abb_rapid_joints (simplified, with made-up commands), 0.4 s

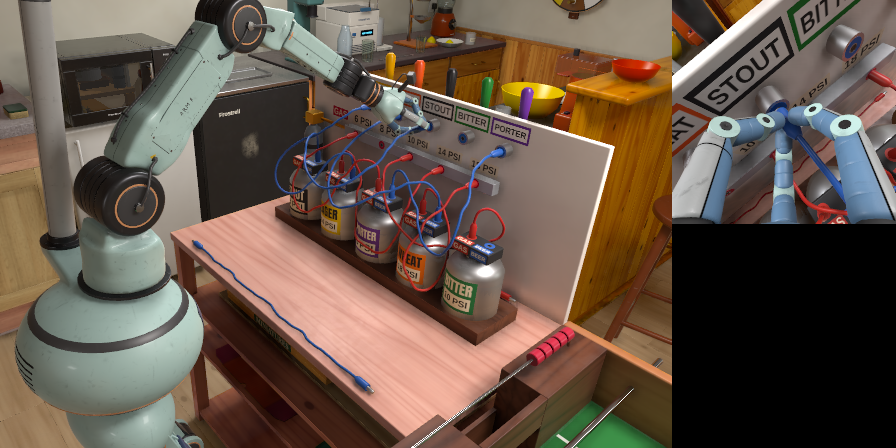R joints -8 34 84 -84 25 -117, 755 -6 384, 79 -32 -52, -61 -40 -68, 8, tips 0 -8 143, 13 6 145, -12 7 144. Torso joints 310. Base. Camera -305 -945 844, 57 67 -47, 78 -63 3
MoveAbsJ [-7.5,33.6,83.7,-84.5,25.2,-117.1], v10, fine, tool0;
g_MoveTo 7.9;
Set_thumb [0.0,-7.7,143.2];
Set_index [13.0,6.1,144.7];
Set_middle [-12.1,6.8,143.8];
Set_torso [310.5];
Set_base [0.0,0.0,0.0];

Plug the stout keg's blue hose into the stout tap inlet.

MoveAbsJ [-7.3,35.7,80.4,-82.3,25.0,-119.8], v40, fine, tool0;
g_MoveTo 10.7;
Set_thumb [0.0,7.3,133.2];
Set_index [-15.0,-8.9,124.7];
Set_middle [14.9,-8.2,124.8];
Set_base [0.1,0.0,0.0];
